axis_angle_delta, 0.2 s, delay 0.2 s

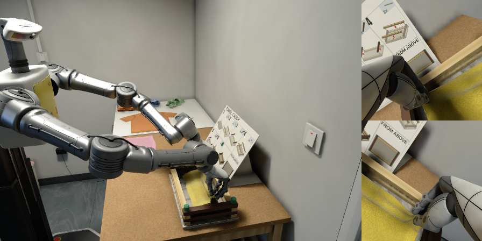R 779 -307 91, -9 -1 -100, 100 -1 -9, 0, tips 16 37 135, 28 51 135, 8 54 137, -11 51 132. L 792 -107 90, -9 0 -100, -100 0 9, 0, tips 17 -39 135, 18 -55 136, 7 -55 136, -11 -52 131. Base. Camera 492 -1099 771, 17 90 -39, 98 -20 -2

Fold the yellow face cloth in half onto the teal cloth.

right position: -0.1 0.0 -1.2; rotation: 0.30 -0.79 0.53 0.8; thumb: 0.3 2.6 -0.9; index: -0.6 -1.0 -0.5; middle: -0.2 -1.0 -0.5; ring: 0.0 0.0 0.0
left position: 0.0 -0.1 -1.2; rotation: 0.34 -0.94 -0.01 0.8; gripper: 0.0; thumb: 0.3 -2.6 -1.0; index: 0.3 1.7 -0.6; middle: -0.1 0.8 -0.4; ring: 0.0 -0.1 0.0
base: 0.0 0.0 0.0
